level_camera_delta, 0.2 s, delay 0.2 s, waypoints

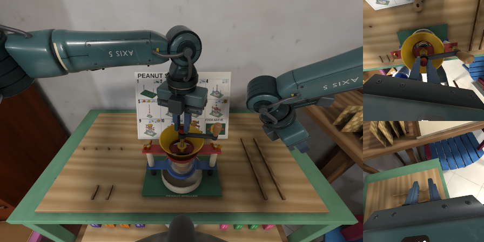R 314 313 280, 71 71 0, 0 0 -100, 24. L 1 290 320, 0 100 1, 93 0 -37, 17. Base. Head 0 40. Camera 552, 0 64 77, 100 0 0

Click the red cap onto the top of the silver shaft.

R500500500500500500500 L500510500499500500492 B500500500 E500500
